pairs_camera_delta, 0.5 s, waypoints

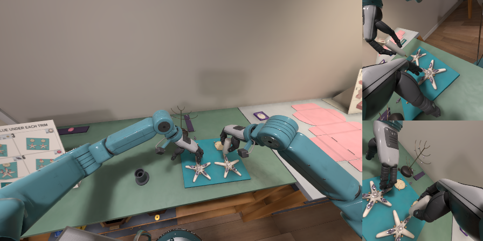R 194 106 510, 0 72 70, -34 -65 68, 21, tips 15 27 125, 21 63 126, 4 62 125. L 23 170 536, -9 77 64, -100 -6 -7, 96, tips 15 12 123, 21 -106 124, 4 -106 125. Base. Head 10 44. Camera 571, 0 -72 -70

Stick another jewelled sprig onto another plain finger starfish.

R: position x=+0 y=+0 z=+0 grip=-15 thumb thumb_x=+1 thumb_y=+7 thumb_z=-2 index index_x=+0 index_y=-7 index_z=-2 middle middle_x=+0 middle_y=-2 middle_z=-1 | L: position x=-55 y=-20 z=+2 rotation rx=-1.5 ry=-29.7 rz=-19.5 thumb thumb_x=+0 thumb_y=+0 thumb_z=+0 index index_x=+0 index_y=+0 index_z=+1 middle middle_x=+0 middle_y=+0 middle_z=+0 | base forward=+0 left=+0 turn_left=+0.0
